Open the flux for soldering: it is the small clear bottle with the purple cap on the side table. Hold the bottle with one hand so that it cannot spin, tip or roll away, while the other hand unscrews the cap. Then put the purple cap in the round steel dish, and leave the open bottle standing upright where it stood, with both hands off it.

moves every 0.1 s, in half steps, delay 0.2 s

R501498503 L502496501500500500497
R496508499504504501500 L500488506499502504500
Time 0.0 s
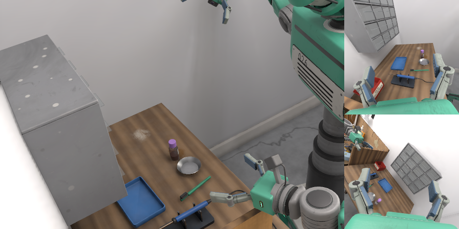C538 R509610511450515414419456539116e556610639 L511665402426514566566497575116e629645334

R485522493511508504492e474494483 L495474515499504508489
R468548481518514504500e456488469 L485464533505506510500
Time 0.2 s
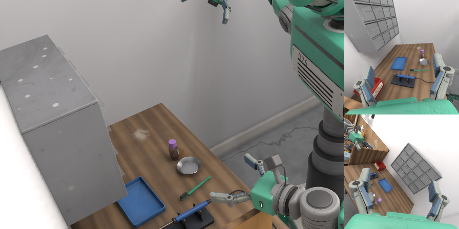C538 R509611511450516415419456540116e556610639 L511665402427514566567498574116e629645334

R452578474520518498500 L475460551513508511500
R450590471516518495500 L470470560513504506492e439492501
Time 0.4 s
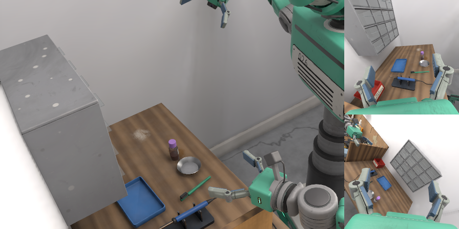C538 R506616509446520419422452540116e552609636 L510661405427510568568499573105e626644334

R460582474511516493500 L471484558509496497500
R471574480507512492494 L471494556503490490500
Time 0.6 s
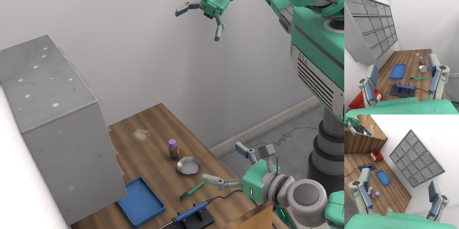C538 R500626506441526424424451542108e546607631 L506658411429505570570497571097e619643334

R474580483504512489488 L466510565494484479491
R472598482502514486500 L455524580480478466500e397498519
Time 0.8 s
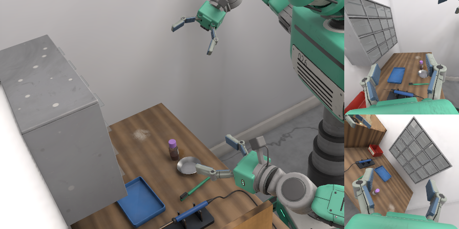C538 R497634503438530427424452545102e540606626 L503658417427507568567494574097e614644335

R472612482499516483494 L446534596463478458492e360458541
R478618484497516484500 L444540606447486457500e339412569
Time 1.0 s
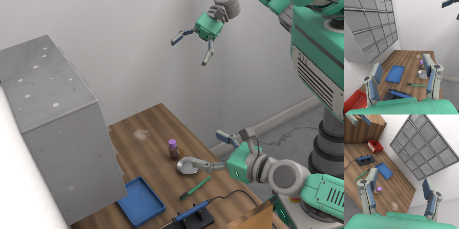C538 R494643501436534431424455548096e534608621 L498661424423519561561491579088e604644336

R485614489494516485494 L448542607433498461492e336380602
R492612493494518487500 L455546605422514468500e350376630
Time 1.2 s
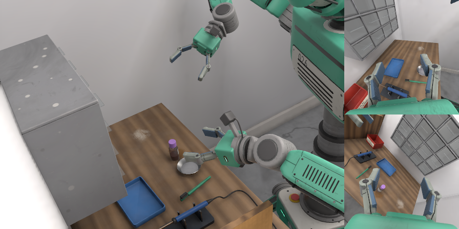C538 R491656499434537434425461553090e526614616 L492665435425541552556496583080e587636343

R496606494491518489495 L458544602418528475493e368392648
R497600495489518488500 L462542597422542481500e385426654
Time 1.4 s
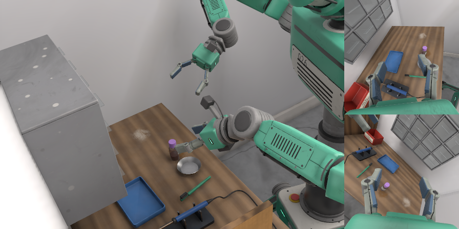C538 R489668498432539438426465558084e519620612 L487671446433562541560511580072e571623355

R499594496487518489496 L467542594430552483494e401462649
R501592496486520491500 L472542592436562483500e412492640
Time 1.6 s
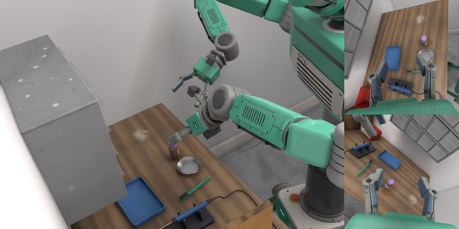C538 R489679497430539440429471564079e514628607 L482675456444577530571527565065e559615371

R501588496486520491495 L477540585443568481494e424516631
R502582494485520493500 L478536579448572479500e433536623
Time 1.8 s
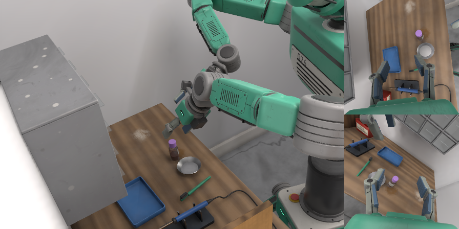C538 R488689497427539444433477571075e510637604 L479680465455587521585534541059e550613386

R500580494485520493500 L483538570454576479500
R498576493483520494500 L486536563461580477500
